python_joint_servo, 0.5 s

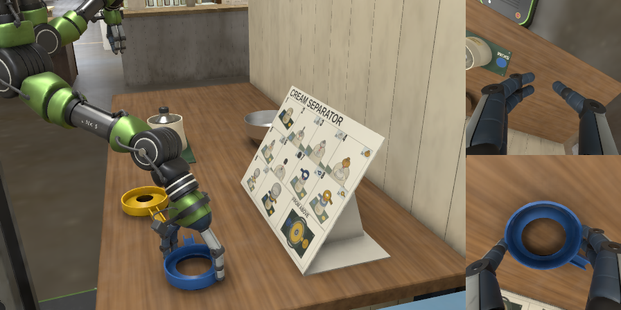R joints 43 -3 77 -12 -36 -161, 369 -508 28, 0 1 -100, -58 81 1, 109, tips 0 -63 146, 12 63 147, -12 63 146. L joints 36 -4 125 -39 -103 -123, 327 478 302, 0 0 -100, -30 95 0, 28, tips 0 23 145, 12 -22 147, -12 -22 147. Torso joints 814. Base. Camera 245 -1206 545, 27 88 -39, 95 -31 -4
right.servo_j([0.753, -0.049, 1.350, -0.208, -0.628, -2.818])
right.gripper.move(0.109)
right.move_thumb(0.000, -0.063, 0.146)
right.move_index(0.012, 0.063, 0.147)
right.move_middle(-0.012, 0.063, 0.146)
left.servo_j([0.620, -0.061, 2.180, -0.675, -1.800, -2.155])
left.gripper.move(0.028)
left.move_thumb(0.000, 0.023, 0.145)
left.move_index(0.012, -0.022, 0.147)
left.move_middle(-0.012, -0.022, 0.147)
torso.move(0.814)
base.move(0.000, 0.000, 0.000)

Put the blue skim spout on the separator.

right.servo_j([0.748, -0.072, 1.425, -0.200, -0.679, -2.827])
right.gripper.move(0.094)
right.move_thumb(0.000, -0.048, 0.149)
right.move_index(0.012, 0.049, 0.149)
right.move_middle(-0.012, 0.048, 0.148)
left.servo_j([0.622, -0.061, 2.180, -0.679, -1.797, -2.158])
left.gripper.move(0.027)
left.move_thumb(0.000, 0.023, 0.146)
left.move_middle(-0.012, -0.022, 0.146)
